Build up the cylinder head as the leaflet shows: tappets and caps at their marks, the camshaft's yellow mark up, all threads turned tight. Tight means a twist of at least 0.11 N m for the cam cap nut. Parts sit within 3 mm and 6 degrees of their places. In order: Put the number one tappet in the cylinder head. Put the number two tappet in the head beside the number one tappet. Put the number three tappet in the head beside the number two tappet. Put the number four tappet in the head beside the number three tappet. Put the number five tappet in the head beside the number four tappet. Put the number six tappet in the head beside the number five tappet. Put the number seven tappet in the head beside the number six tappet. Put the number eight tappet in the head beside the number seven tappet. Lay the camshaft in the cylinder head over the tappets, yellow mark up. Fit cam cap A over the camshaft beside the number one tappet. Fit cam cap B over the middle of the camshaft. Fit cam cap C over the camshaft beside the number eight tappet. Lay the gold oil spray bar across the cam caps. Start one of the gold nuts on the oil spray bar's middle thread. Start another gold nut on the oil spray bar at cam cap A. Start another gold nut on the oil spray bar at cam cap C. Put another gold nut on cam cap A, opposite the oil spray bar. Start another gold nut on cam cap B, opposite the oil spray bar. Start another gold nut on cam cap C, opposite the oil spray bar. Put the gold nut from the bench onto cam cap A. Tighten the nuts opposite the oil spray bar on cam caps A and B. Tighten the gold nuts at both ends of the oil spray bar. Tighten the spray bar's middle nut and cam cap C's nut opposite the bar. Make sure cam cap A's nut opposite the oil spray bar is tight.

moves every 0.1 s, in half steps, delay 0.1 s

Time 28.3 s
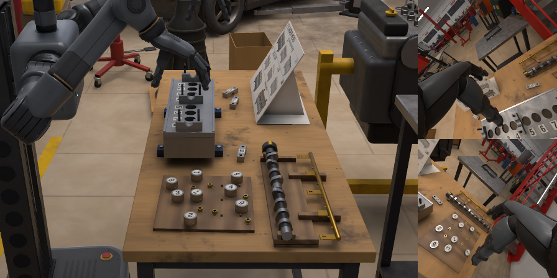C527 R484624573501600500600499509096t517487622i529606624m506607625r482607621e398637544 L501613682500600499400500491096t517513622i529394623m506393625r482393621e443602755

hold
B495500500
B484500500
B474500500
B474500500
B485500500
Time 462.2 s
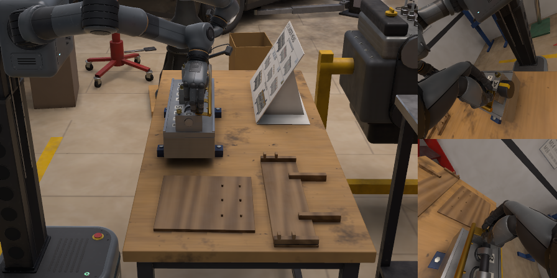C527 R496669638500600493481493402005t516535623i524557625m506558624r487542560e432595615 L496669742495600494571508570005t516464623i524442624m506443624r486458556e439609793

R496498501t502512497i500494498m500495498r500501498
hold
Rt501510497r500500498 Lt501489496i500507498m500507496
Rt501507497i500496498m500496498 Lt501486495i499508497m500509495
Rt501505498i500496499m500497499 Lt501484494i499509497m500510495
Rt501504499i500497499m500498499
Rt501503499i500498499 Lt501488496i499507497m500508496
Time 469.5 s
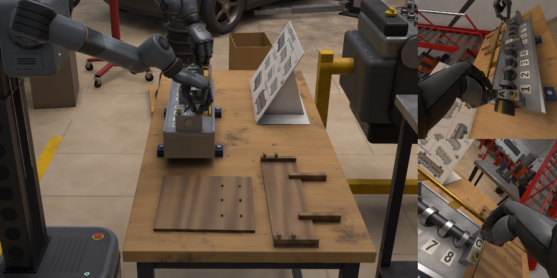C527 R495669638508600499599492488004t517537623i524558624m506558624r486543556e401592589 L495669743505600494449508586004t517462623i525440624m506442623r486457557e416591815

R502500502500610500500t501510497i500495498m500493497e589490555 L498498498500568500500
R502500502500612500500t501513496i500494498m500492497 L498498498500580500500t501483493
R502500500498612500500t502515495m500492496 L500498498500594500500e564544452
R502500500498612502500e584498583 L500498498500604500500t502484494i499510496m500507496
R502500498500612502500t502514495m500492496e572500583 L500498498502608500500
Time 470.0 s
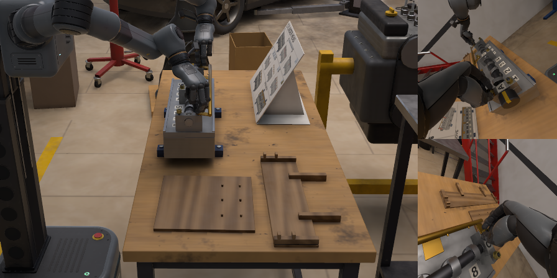C527 R495669638504600494541493409004t516537623i524557624m506557624r486543556e424590607 L496669743500600492520508598004t516462623i525440624m506442624r486457557e430604806

R500500498500604500500t502511497i500496499m500494498 L498498498502602500500
R498498500498566500500 L498498498502564502500
Rm500494497 L496498501502524502500
R496500501500504500500i500497498m500494497 L494496501t503482493
Rt501509497i500497499m500495498
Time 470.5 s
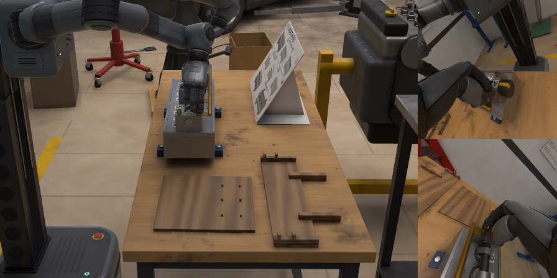C527 R496669638500600493482493402004t517537623i524558624m506558624r486543556e432592616 L496670742495600493571509570005t516463623i525441624m506443623r486457557e439609792

Rt501506498i500498500m500496499 Lt502486495i499507498m500505498
R496500499500498500500t500502499i500499500m500499499 L494496501504496499500t501495498i500503499m500502499
R496500499500494500500t500499500i500499500m500501500 L494496501504492499500t500501500i500499500m500499500
R496498499502492500500t500499500i500501500 L496496501502492500500t500501500m500498500
R496498499500492500500t500498500i500502500m500502500 L496496503502492498500t500501500i500498500m500497500
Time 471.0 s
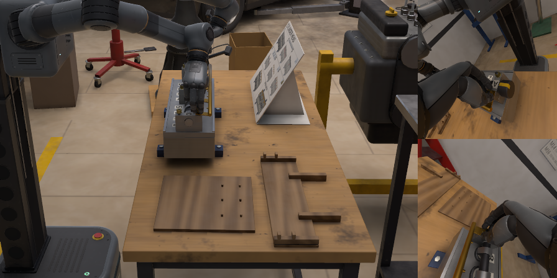C527 R496669638500600493484493402006t517536623i525558624m506558624r486543556e432592616 L496669742495600494570508571007t516465623i525440624m506443623r486457557e438608793

R498498500500484500500t500498500i500503500m500503500 L498498502502484500500t501501500i500497500m500497500e491488514
R498496500500470500500t500494500i501506500m500507500r500499502 L498498502500470500500t501502500i500496500m500496500
R498496498500438500500t500494500i501506500m500507500r500499505 L498498502500438500500t501502499i500499500
R496498501500406500500i500503500m500504500r500498506e445482440 L496498501500406500500e437468580
R494498501500390500500m500501500r500498506 L494498501500394500500t500503500i500500501r500501505
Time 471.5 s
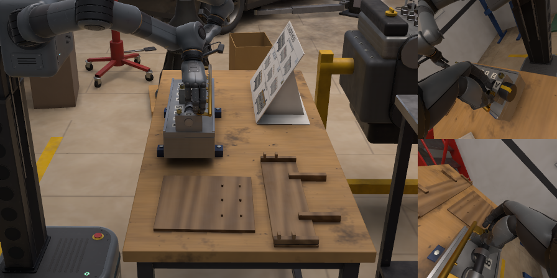C527 R496669638502600493521493403019t517530623i525565625m506565624r487542560e424589608 L496669743498600493539507592014t517468623i525437624m506437623r486457557e430603805

R492498500500386500500r500499505 L494496501500396498500i500499501m500498501
R495498497502386500500m500499500r500500504e407504423 L496498499500408498500i500498500r500501505e437450542
R497500496502388500500 L499500496500424498500i500499500r500501505
R499500496502392500500 L499500496500438498500r500501505
R499502496502400500500 L500500498498448498500t500501500e479454496
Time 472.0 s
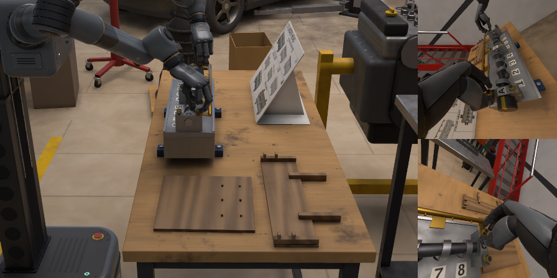C527 R494669638507600497595493470020t517529623i525565625m506565624r487540566e401591590 L495669742504600494457507590018t516471623i525435624m506435624r487459564e415591815

R500498498502412498500 L500500500498458498500
R500498498502426498500 L500500500500464500500e491474494
R502498498502442500500 L498500500500466500500
R503498495500454500500 L500500500500466500500
R502498498500460500500 L500500498500460500500
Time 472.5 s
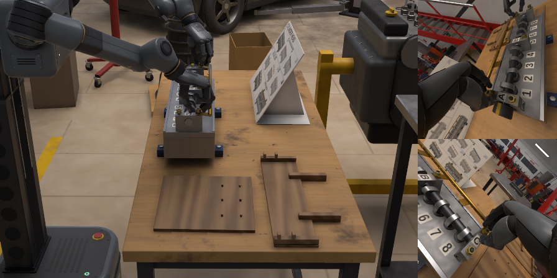C527 R494669638507600503592493539020t517529623i525565625m506565624r487540566e395590588 L495669742506600495427508568019t516471623i525435625m506435624r487460566e413585815

R500500498500464500500 L500502500500452500500
R500500500500464500500 L500500498498438498500
R500500498498462500500 L502498498498422498500
R500500498500458500500 L503498495500408498500
R502502498500450500500 L503498493500396500500e561500451
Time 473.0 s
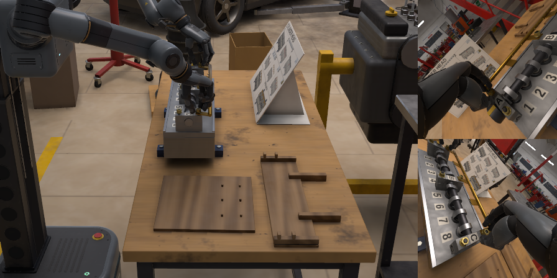C527 R494669637506600504572493569020t517529623i525565625m506565624r487540566e398590589 L495669742507600498402508517019t516471623i525435625m506435624r487460566e417592815

R502502498500438500500 L503500495500390500500
R502502500500424502500 L505500497500390500500e576494411
R502502500500408502500 L504504497500390502500
R502502502500402500500e583534544 L502502498502396502500e560498404
R502502502500436500500 L500502498502434502500
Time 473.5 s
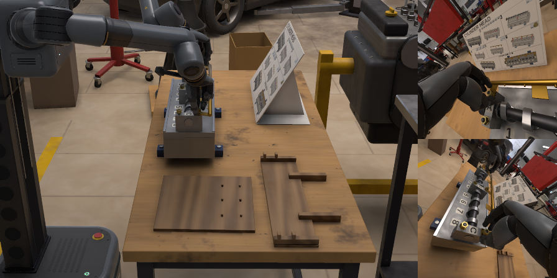C527 R495669637502600507512493599020t517529623i525565625m506565624r487540566e414598595 L495669741506600504434507425019t516471623i525435625m506435624r487460566e434591793

R500500502500476500500
hold
L494498501500500500500
R498500498
hold
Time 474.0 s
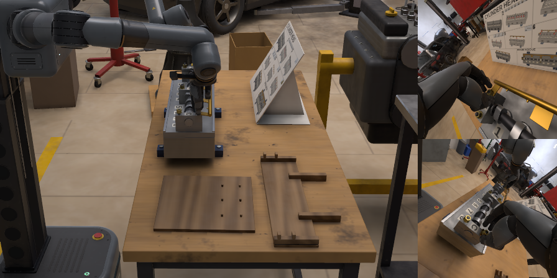C527 R494669638501600507492493599020t517529623i525565625m506565624r487540566e417599597 L495669741505600505450507414019t516471623i525435625m506435624r487460566e436591790

hold
R502500500 L502500500
R502500500 L502500500
hold
hold
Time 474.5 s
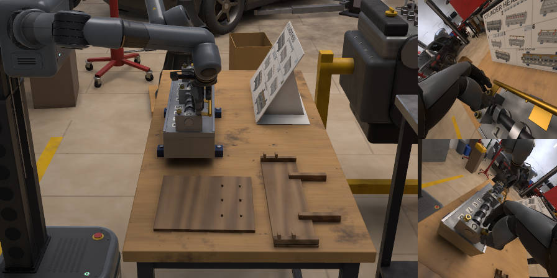C527 R495669637501600507492493599020t517529623i525565625m506565624r487540566e417600597 L495670741504600505450507414019t516471623i525435625m506435624r487460566e436592790

hold
Le502516508
L498498498e504540518
Le504556522
R500500500 Le504560520
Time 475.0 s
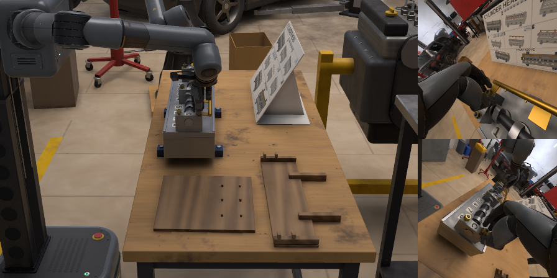C527 R495669637501600507492493599020t517529623i525565625m506565624r487540566e417600597 L495669741504600505449507414019t516471623i525435625m506435624r487460566e437599793

Le502562518
Le499562516
Le500548508
hold
hold
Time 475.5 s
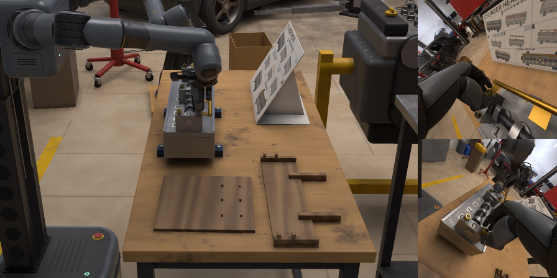C527 R495670637501600507492493599020t517529623i525565625m506565624r487540566e417600597 L495669741504600505450507414019t516471623i525435625m506435624r487460566e437612796

L500500500
hold
hold
R500500500500502500500t500504500i500495500m500496500 L500500500500502500500t500496500i500505500m500504500
R498500500500504500500 L498500500500504502500e498488502
R498500500500506500500t500504500i500495500m500496500 L498500502500506502500i500505500m500505500e497482505
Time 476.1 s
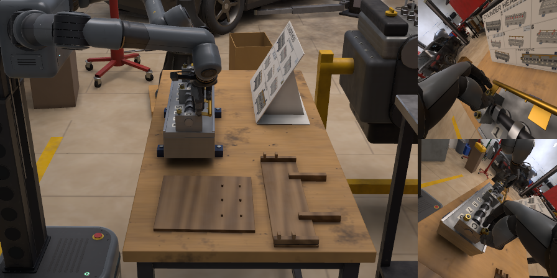C527 R495669637501600507494493600014t517531623i525562625m506562624r487540566e417600597 L495670741504600506448507415014t516469623i525439625m506438624r487460566e437610796

R498500500500508500500t500504500i500495500m500496500 L498500500500508500500t500497500i500504500m500505500e498482500
R498500500500508500500t500504500m500496500 L498500500500508500500t500497500e495488507
R500500500500508500500t500499500i500499500m500501500 L500500500500508500500t500497500i500501499e495494507
R500500500500516500500t501511496i500494497m500495497r500500499 L500500500500516500500t501500500i500503499m500501500
R500500500500528500500t503521491i499490495m500491495r500500497 L498500500500528500500t501491497i499507498m500505498r500500499
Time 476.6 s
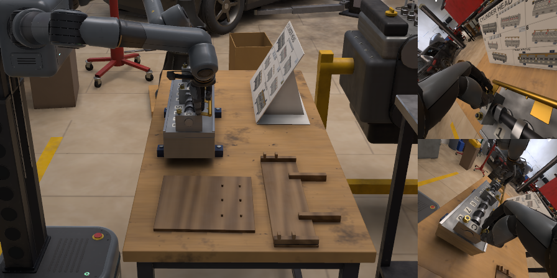C527 R495669637501600507503493600007t517534623i524558624m506559624r487540566e414599595 L495670741504600505440507420008t516466623i525441625m506443625r487460566e435608798

R500500500500550500500t503524490i499488495m500489495 L498500500500554500500t502482494i499511497m500508496r500500497
R498500500498576500500t503524490i499487495m500489495r500500497e441468473 L498500500500584500500t501486495i499510497m500507496
R498498500498582500500t503526488i499485494m500489494r500500497 L496498503498602500500r500500497
R498500500500572500500t504525489r500500497 L498498502498608500500r500500497
R500500500502558500500t504524490m500488495r500500497 L498498502500606498500t501486495i499511496m500509496
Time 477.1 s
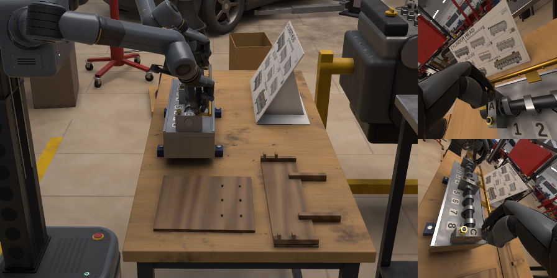C527 R495670637505600504561494579003t516538622i524557624m506558623r487540561e401592589 L495670742506600501401507485004t517463622i524442625m506444624r487459562e421605815

R500500500502548500500t504522491i499487495m500489495r500500497e477476499 L498498502500598498500r500500497
R502500500500542500500t503515495i499490497m500492497 L498498502498586500500m500508496
R502500500500538500500t503514495i499491497r500501498e485496495 L500500502498574502500t501488496m500508496r500499497
R502500500500536500500t503513495i499492497m500494497r500501498 L500500502500564500500i499510497
R500500500502536500500t502512496i499493497m500495497 L500498500500554500500t501489496i499509497m500507497r500499498
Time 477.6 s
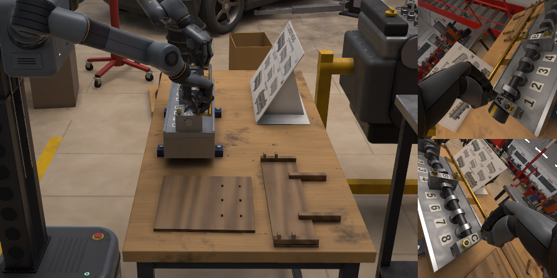C527 R495669637507600503586493550003t517537623i524557624m506557624r487541558e396589588 L495670742506600496420507559004t518463622i524442625m506444624r487459558e411601821

R500500500502540500500t502511497i499494498m500496498r500501499 L500498500500546500500t501489497m500506497r500499498
R500500502500546500500i499493498 L500498502500544500500t500490497i499508497
R500500502500558500500t502512496m500495498r500501499 L500500502500546500500t500491497r500499499
R502500502500572500500 L500500500500548502500t500493498i499507498m500505498
R502500502500586500500t502510496i499493497 L500500502500556502500m500504498
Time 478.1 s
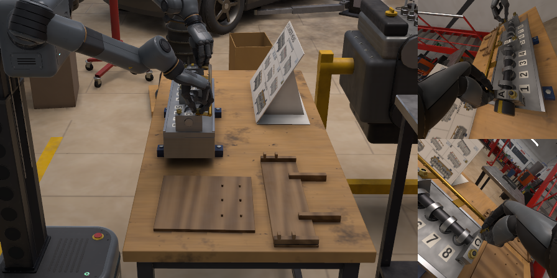C527 R495669638508600499600492502004t517537623i524557625m506557624r486543556e397592588 L495670742504600494452507587004t518463623i524442625m506444625r486457556e415601819

R502500502502598500500t502509497i500494498m500496498e564494532 L500500502500564500500t500494498e536526478
R504500501502606500500t502508497 L502500500500578500500t500495498i499507498
R504500501500610500500t502510497i500494498 L502498500500592500500i500506498
R504500501500612500500t502511497i499493498m500496498e593492575 L502498500500602500500t500496499m500503499e571536430
R504500501500612500500t502513496i499493497m500495497 L502498500500606500500t500495498r500500501
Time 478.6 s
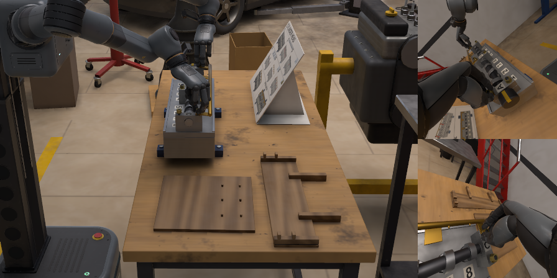C527 R495669638505600495557493418004t516536623i524556624m506557624r486543556e418591601 L495670742498600493527507596005t517464623i524442625m506444625r486457556e429610808

R504500499500612500500e577500584 L502500500500608500500t500493498m500503498
R504500499500610502500i500494498m500495498 L502500500502610500500e562504385
R502500500500582502500t502511497i500495499m500496499 L502498500502582500500t500491498i500506498m500504498
R500500500500538502500t503513496i499494498m500495498 L502498500504538499500t501490497i499506498m500505498
Lt501489497i499507498r500500499
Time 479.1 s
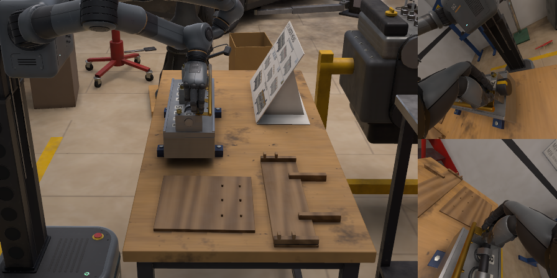C527 R496669638500600493482493402004t515536623i524556625m506557624r486543556e432593616 L496670742493600495587508549004t518464623i524443625m506444625r486457557e442613785

Rt503511497 L498498500t500491497
Rt503509497i500495498m500496498 Lt500492498i500506498m500504498
Lt500493498i500505498m500503498
Rt502508497 Lt500495499i500504499m500502499
R498500500 Lt500496499i500503499r500500501
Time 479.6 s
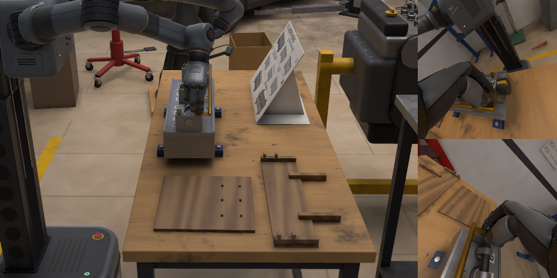C527 R496669638499600493482493402004t516536623i524557624m506557624r486543556e432593617 L495670742494600496587507549005t518465623i524443625m506444625r486457556e442613785

Rt502510497 L498496502t499497499m500501499r500501502
R498498500t502512497i499494498m500495498 Lr500501503
Rt502513496i499493498m500494498 Lt500497499i500503499r500501503
L498496500r500501503
Rt502512496
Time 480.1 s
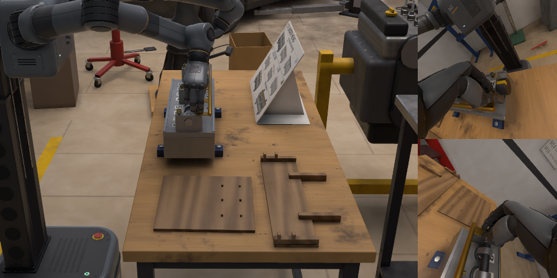C527 R496669638499600493482493402004t516536623i524556625m506557624r486543556e432593616 L495670742494600496587507549006t517465623i524443625m506443625r487459560e442613786

Rt502511497i500494498m500495498 Li500502499m500502499
R496500501500498498500t502506498i500497498m500498498r500499503 L498496500500496500500t500499500i500501500m500501500r500500499
R496498501500494498500t501498500i500504500m500504500r500499505 L498496500500494500500t500501500i500499500m500499500
R498498500500494500500t501493500i501508500m500507500r500496507 L496496501498494500500i500499500m500499500
R498496500500492500500t501492501i501508500m500508501r500498507e498490498 L496494501498492500500t500502500i500498500m500498500
R498496500500484500500r500500506 L498496500500484500500t500502500i500497500m500497500
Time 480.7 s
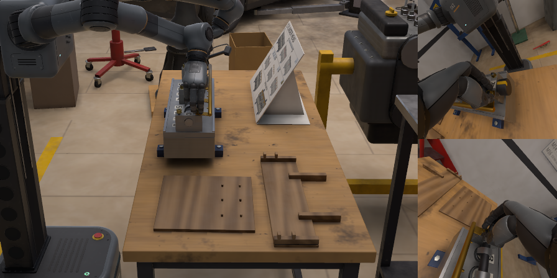C527 R496669638500600493485493401013t517532623i525562625m506562624r487540562e431592616 L495669742494600496585507553009t517467623i525441625m506442625r487459560e441612787

R498496500500470500500t500497500i500502500m500502500 L498498500500470500500t500506500i501493500m500493500r500500501
R498498498500438500500 L498500502500440500500t500505500m500494499r500500504
R498498500502406500500 L496498503500410500500t500503500r500501505e447480591
R494498501502390500500e428488427 L494498501500396498500i500499499r500501505
R492498500500386498500 L492498500500392498500
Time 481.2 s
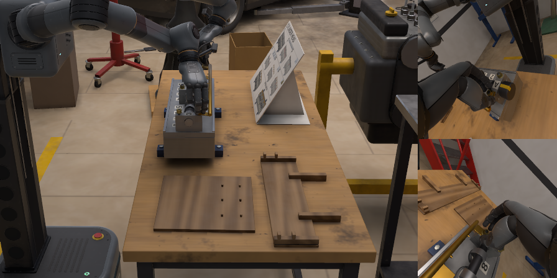C527 R496669638503600494540493409021t517528623i525566625m506565624r487541567e420589603 L495669743497600494545507589021t517472623i525434625m506435624r487460564e431608805

R494498499500386498500 L494498499498398500500r500500502
R497500496502388500500e405510434 L498500498498408500500
R499502496502392500500 L500500498500422498500
R499500496502400500500 L500500498500434498500
R499500496502414500500 L498500498500444498500
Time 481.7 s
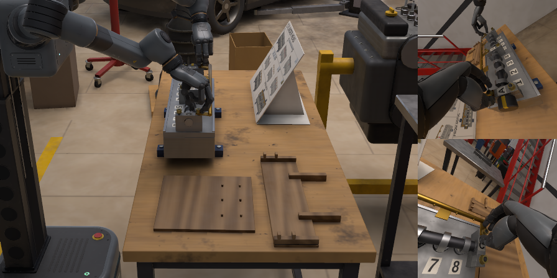C527 R494669638507600498599493488021t517528623i525566625m506565624r487541567e398591588 L495669743503600494463506593021t517472623i525435624m506435624r487460566e415599818

R501498496502428498500 L498500498498452498500e479472506
R502498498502442498500 L500500498498458500500
R502500498500452500500 L500500498500460500500
R502500498500458500500 L500500498500458500500
R502500498500462500500 L500500500500456500500
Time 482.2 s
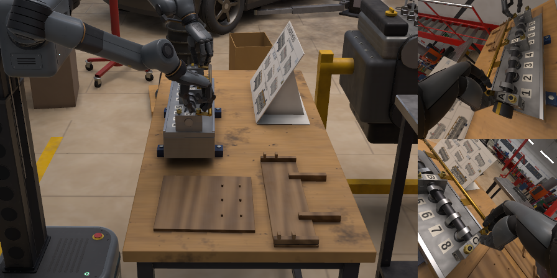C527 R495669637507600503589492546021t517528623i525566625m506565624r487541567e395589588 L494669742505600495428507569021t517472623i525434624m506435624r487460567e412595820

R500498498498464500500 L500500500500448500500
R500500498498464500500 L500500498500440498500
R500500500500458500500 L501500496500428498500
R500502500500450502500 L503498495500414498500e540512475
R500502498500436502500 L503500495500402500500
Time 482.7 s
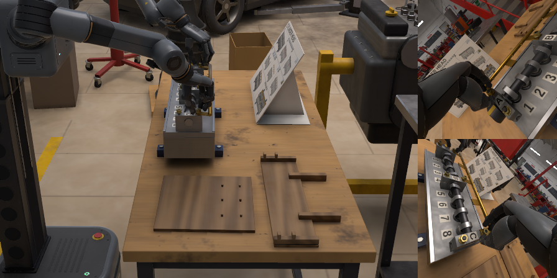C527 R495669637506600505566492575021t517528623i525566625m506565624r487541567e400591589 L494669742507600499402507518021t517472623i525434624m506435624r487460567e416599818

R502502500500424500500 L503502495500396500500e573508438
R504502499500408500500 L504502497502394500500
R502502500500404502500e583534544 L504502497502400500500e571506418
R500502502500436502500 L502502498502436502500
R500500502500476500500
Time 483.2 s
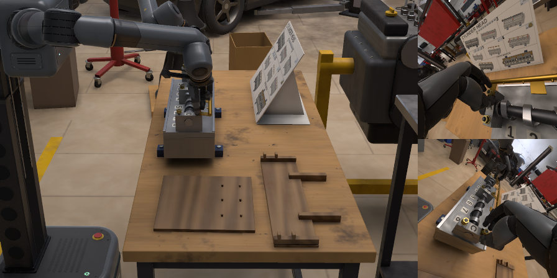C527 R495669637501600508497492600021t517528623i525566625m506565624r487541567e417599597 L495669741506600504426507433021t517472623i525434624m506435624r487460567e433601801

hold
L494498501500500500500
R498500498
hold
hold
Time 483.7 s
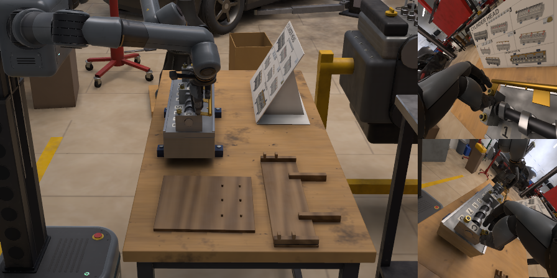C527 R495669637501600507492493599021t517528623i525566625m506565624r487541567e417599597 L495669741505600505429507430021t517472623i525434624m506435624r487460567e433602800

R502500500 L502500500
R500500500 L502500500
L500502500
L500502500
hold
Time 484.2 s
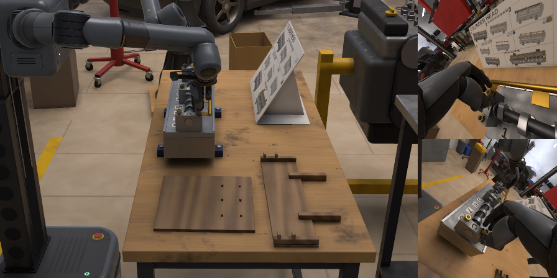C527 R495669637501600507492493599021t517528623i525566625m506565624r487541567e417599597 L495670741505600505429507430021t517472623i525434624m506435624r487460567e433602800

hold
R500500500500502500500t500505500i500495500m500495500 L500500500500502500500t500495500i500504500m500504500
R500500498500506500500 L500500500500506500500
R500500498500508500500i500495500m500495500 L498500502500508500500i500504500m500505500
R498500500500508500500t500504500i500495500m500495500 L498500502500508500500t500496500i500504500m500505500
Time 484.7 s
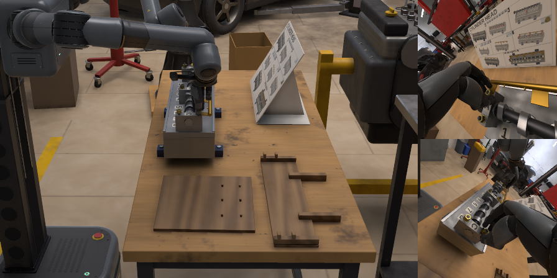C527 R495669637501600507495493600013t517532623i525561625m506561625r487541567e416599596 L495670741505600505427507432013t517468623i525438624m506438624r487460567e433602801

R498500502500508500500 L500500500500508500500t500496500i500504500m500504500
R500500500500510500500t500503500m500499500 L500500500500510500500t500501500i500500501m500500501
R500500500500520500500t501507498i500496499m500497498r500500499 L498500500500520500500t501490497i500504499m500504498r500500499
R500500500500536500500t501515494i499493497m500493496r500500497 L498500500500536500500t502481493i499509497m500508496r500500497
R498500500500560500500t501511496i500494497m500494497e450474476 L498500502500564500500t502480492i499510496m500509495
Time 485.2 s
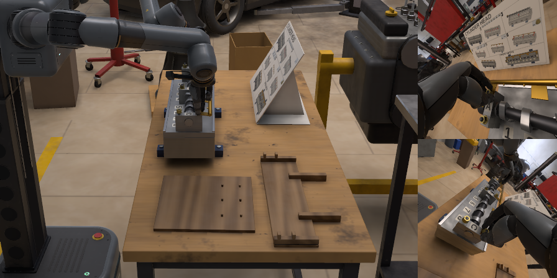C527 R495670637502600507509493599006t517535623i524558625m506557624r487541566e412598594 L495670741506600504418507443006t517464623i525441625m506442624r487460566e429601805

R498500500498580500500m500496498r500500497 L498500502498590500500t502480492i499511496m500511495r500500497e436488564
R498500500500578500500t502511496i499493497m500495498r500500497 L498498502498602500500r500500497
R500500500500566500500t502516494i499490497m500492497r500500497 L498500502498600500500r500500497
R500500500500554500500t503519493i499489496m500491496r500500497 L500500502500590500500t501482493i499510496r500500497
R500500500500546498500t503520492i499488496r500500497 L500500502500578500500e471480516
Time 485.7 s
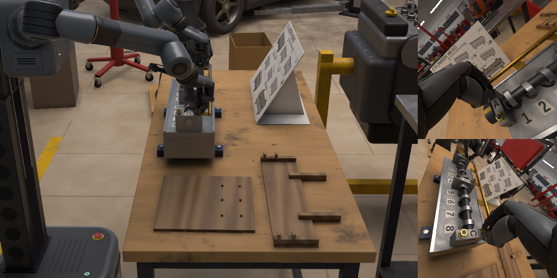C527 R495670637505600504567493574004t517537622i524558624m506556624r487541561e399590589 L495670742507600499403507523004t518462622i525442624m506442624r487460561e414599819

R500500500502540500500m500490495 L500500500498566500500t501484494i499509497m500510496r500499497
R500500500502536500500t503518493m500491496r500501497e487502495 L500500500498554500500t501485495i499508497m500509496
R500500502500536500500t502514495i499491497m500493497 L500500500498546500500t500485495
R500500502500536500500t502509497i500494498m500495498e490520490 L500500500500542500500i499508497m500508496r500499499
R500500502500542500500t502510497r500501499 L500500500502540500500t498486495i499507497m500507496
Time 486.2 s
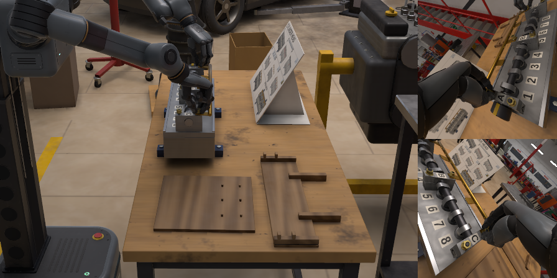C527 R495670637507600502589492545004t517537623i524557624m506556624r487542557e395591588 L495670742505600495429508570004t521463623i525441624m506442625r487459558e412594819

R500500502500550500500i499493498 L502500500502540500500t498487496r500499499
R500500502502562500500t502512496i499492497m500494497 L502500502500542500500t497488495i500506498m500507496r500499499
R502500502502576500500 L503500504500548500500
R503500504500592500500t501509497i499493497m500494497 L505502505500558500500m500508496
R505500503500604502500m500495498e575492538 L507500505500570500500t497487495i500504499m500509496
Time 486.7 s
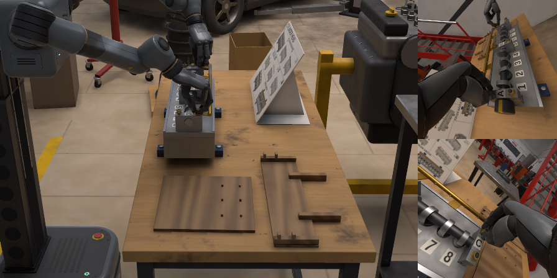C527 R495670638508600499599492488004t517537623i524558625m506556624r486543556e400594589 L494670742503600494463507593003t522462623i524445623m506440625r486457556e418599817

R505500503500610502500i499492498 L509500504500584500500t497485494i500504498m500510495
R506500501500612500500t502510497m500494498e593492567 L511500502498596498500t496485494m500511495e568540441
R506500501500612500500t502511497 L509500502498604500500e572538422
R504502501498612502500t502509498i500494498m500496499e584498583 L508498500500606500500t497487495i500505499e574530405
R504502499498614502500t501508498i500496498m500496498 L508500498502606500500t497486494m500511495e568524394
